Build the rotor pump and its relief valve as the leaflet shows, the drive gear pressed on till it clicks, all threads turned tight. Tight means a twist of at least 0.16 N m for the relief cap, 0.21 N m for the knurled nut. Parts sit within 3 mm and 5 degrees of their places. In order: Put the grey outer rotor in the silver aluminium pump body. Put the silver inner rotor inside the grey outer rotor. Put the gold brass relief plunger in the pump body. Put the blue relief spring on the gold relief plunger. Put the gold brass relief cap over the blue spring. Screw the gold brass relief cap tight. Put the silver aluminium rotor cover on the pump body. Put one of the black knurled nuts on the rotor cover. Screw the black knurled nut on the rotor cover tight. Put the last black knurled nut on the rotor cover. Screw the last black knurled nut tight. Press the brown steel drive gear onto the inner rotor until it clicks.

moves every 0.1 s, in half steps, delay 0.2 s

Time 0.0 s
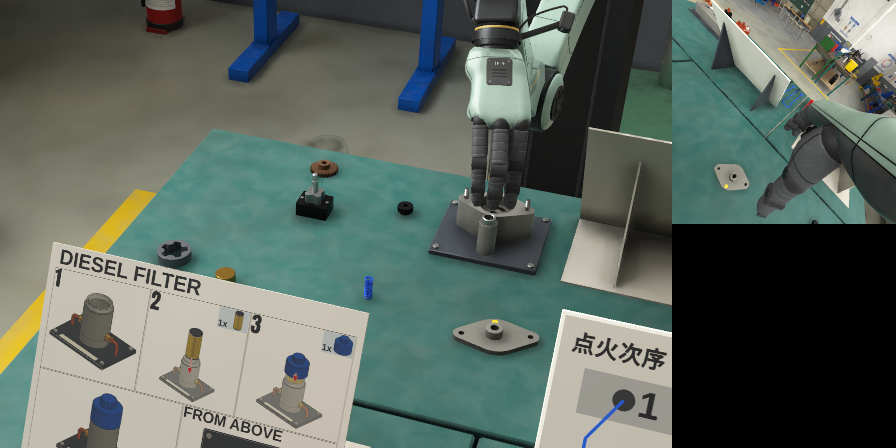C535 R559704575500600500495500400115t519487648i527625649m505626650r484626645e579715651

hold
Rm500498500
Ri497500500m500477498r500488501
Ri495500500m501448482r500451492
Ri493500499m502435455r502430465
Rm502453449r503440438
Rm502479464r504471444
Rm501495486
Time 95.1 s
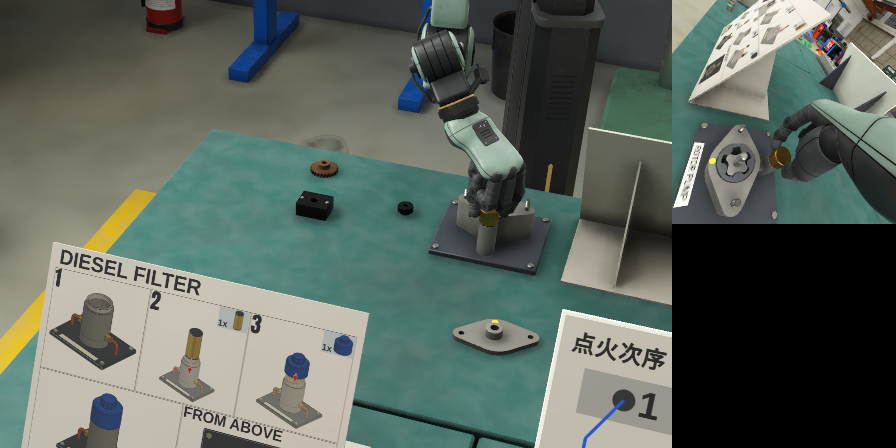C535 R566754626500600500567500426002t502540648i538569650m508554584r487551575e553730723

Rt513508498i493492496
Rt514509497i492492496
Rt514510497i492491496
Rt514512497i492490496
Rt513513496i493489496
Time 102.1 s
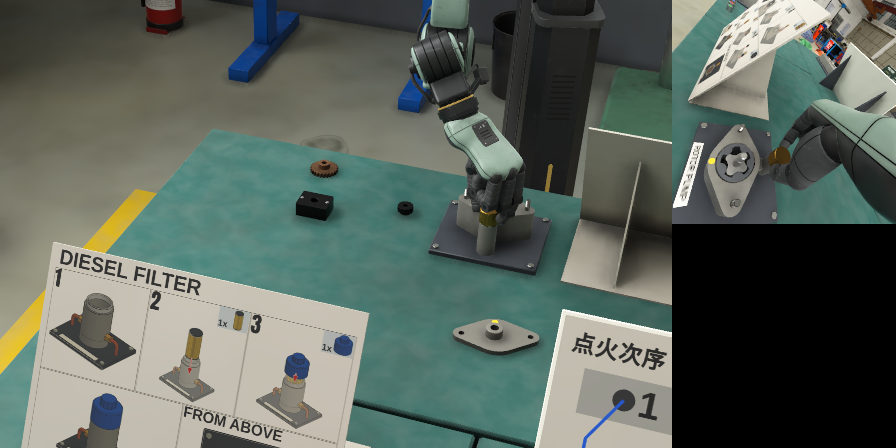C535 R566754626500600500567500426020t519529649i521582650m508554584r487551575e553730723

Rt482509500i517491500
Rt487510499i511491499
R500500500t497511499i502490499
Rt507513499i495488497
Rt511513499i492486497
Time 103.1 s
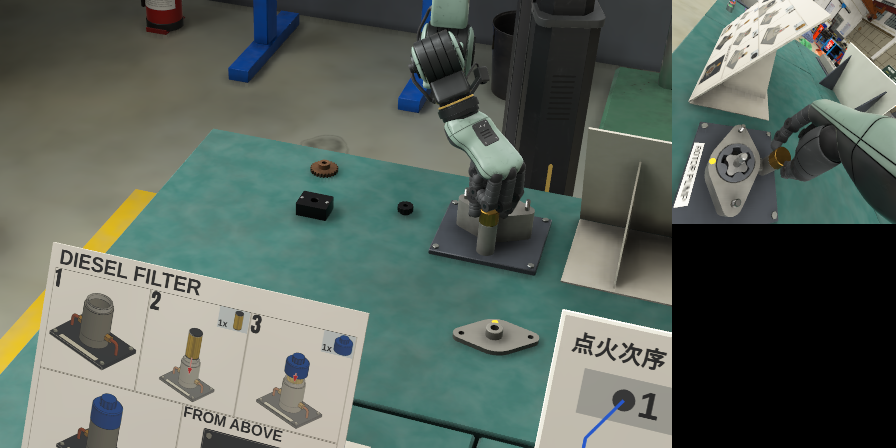C535 R566754626500600500567500426005t504538649i535571650m508554584r487551575e553730723

Rt515510497i492491496
Rt514512497i492490496
Rt513513496i494488496
Rt511515496
Rt504499499i497502500
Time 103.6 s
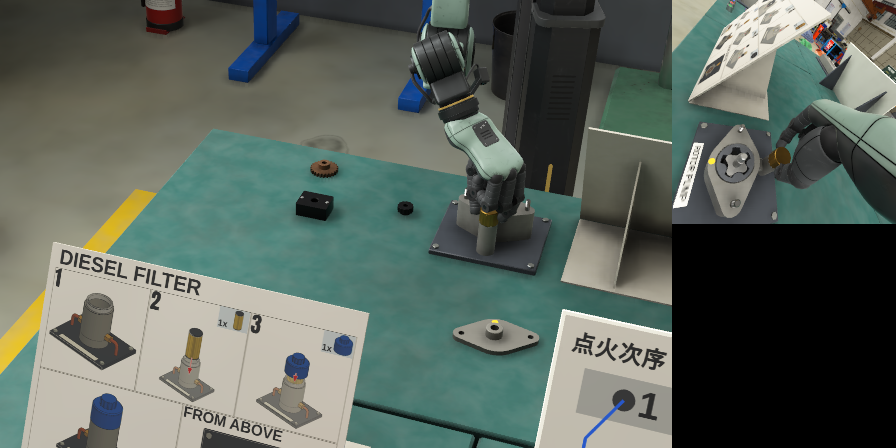C535 R566754626500600500567500426013t515533649i525577650m508554584r487551575e553730723

Rt502496500i499505500
Rt500496500i500505500
Rt495498500i506502500
Rt487502500i512498500
Rt482507500i516493500
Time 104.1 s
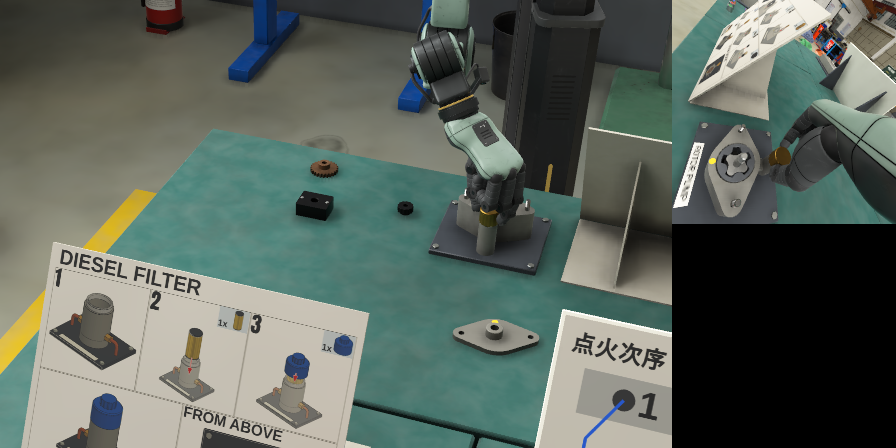C535 R566754626500600500567500426020t518528649i522582650m508554584r487551575e553730723

Rt484509500i514491500
Rt494510499i507491499
Rt504512499i498489498
Rt511514498i493486496
Rt512509500i493490497
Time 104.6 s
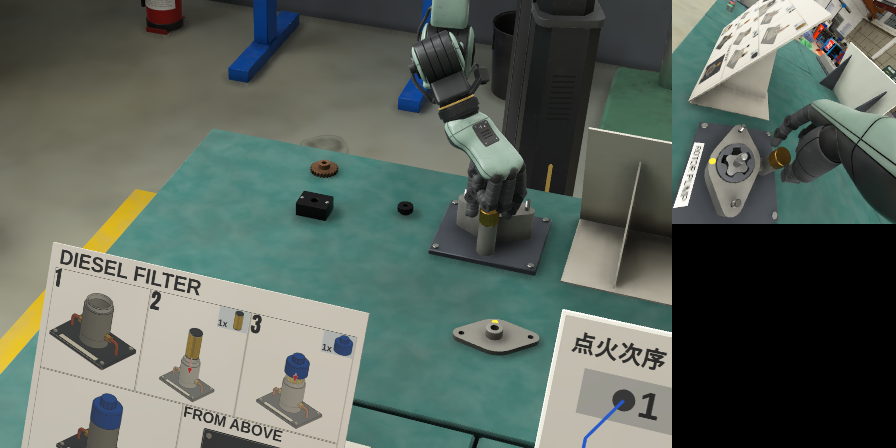C535 R566754626500600500567500426005t500538649i540572650m508554584r487551575e553730723

Rt512508500
Rt512508499i493492497
Rt513508498i493492496
Rt514509497i492492496
Rt514510497i492491496
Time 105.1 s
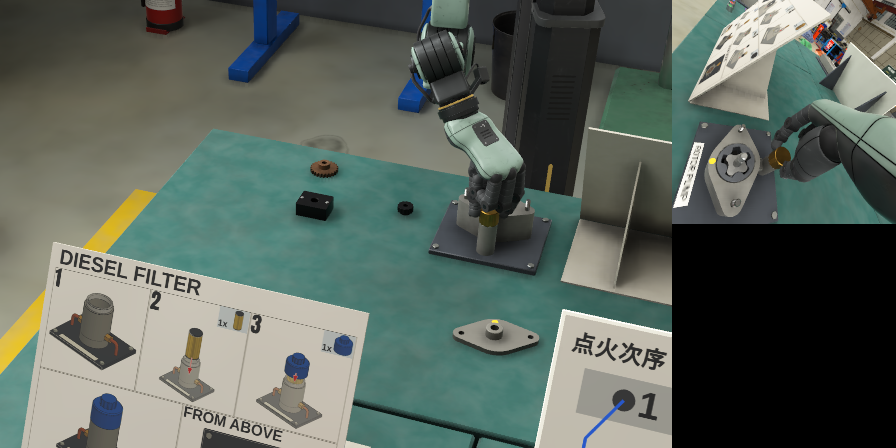C535 R566754626500600500567500426007t505537649i534572650m508554584r487551575e553730723

Rt514512497i492490496
Rt513513496i493489496
Rt512514496
Rt505500499i497501500
Rt502498500i499503500
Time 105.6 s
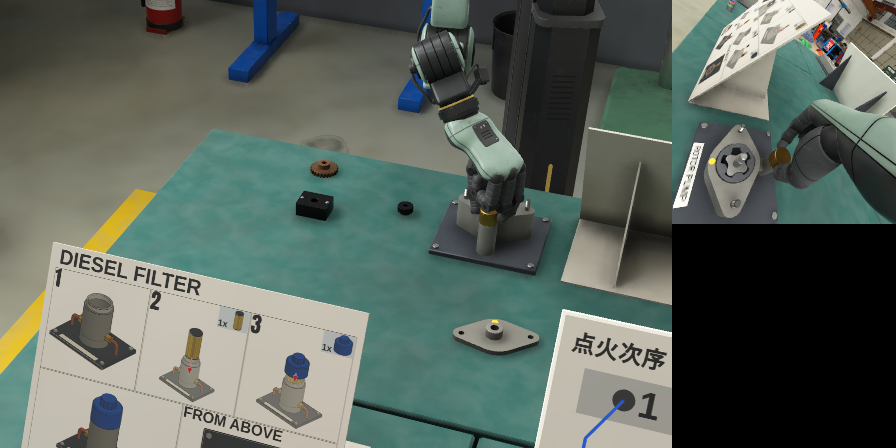C535 R566754626500600500567500426014t516532649i523577650m508554584r487551575e553731723

Rt501496500i500505500
Rt498497500i503503500
Rt490500500i509500500
Rt483505500i515495500
Rt482509500i516491500
